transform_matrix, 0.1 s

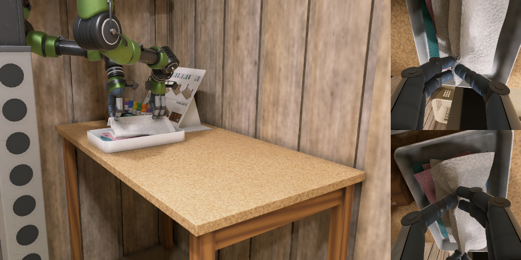R 424 -23 902, 1 12 -99, -24 -96 -12, 0, tips 0 -8 143, 12 9 146, -12 9 146. L 270 15 907, 2 15 -99, -24 -96 -16, 0, tips 0 7 143, 12 -10 146, -12 -9 146. Base. Camera -425 -1172 1167, 66 72 -22, 74 -68 1
right matrix: 0.971 -0.240 0.012 0.424 -0.239 -0.964 0.119 -0.023 -0.017 -0.119 -0.993 0.902; gripper: 0.000; thumb: 0.000 -0.008 0.143; index: 0.012 0.009 0.146; middle: -0.012 0.009 0.146
left matrix: 0.971 -0.237 0.023 0.270 -0.237 -0.959 0.154 0.015 -0.014 -0.155 -0.988 0.907; gripper: 0.000; thumb: 0.000 0.007 0.143; index: 0.012 -0.010 0.146; middle: -0.012 -0.009 0.146
base: 0.000 0.000 0.000

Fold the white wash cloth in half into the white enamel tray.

right matrix: 0.971 -0.240 0.012 0.424 -0.240 -0.963 0.120 -0.023 -0.017 -0.119 -0.993 0.903; thumb: 0.000 -0.008 0.142; index: 0.012 0.008 0.145; middle: -0.012 0.008 0.144
left matrix: 0.971 -0.237 0.024 0.270 -0.237 -0.959 0.154 0.015 -0.014 -0.155 -0.988 0.908; thumb: 0.000 0.007 0.142; index: 0.012 -0.008 0.145; middle: -0.012 -0.008 0.144
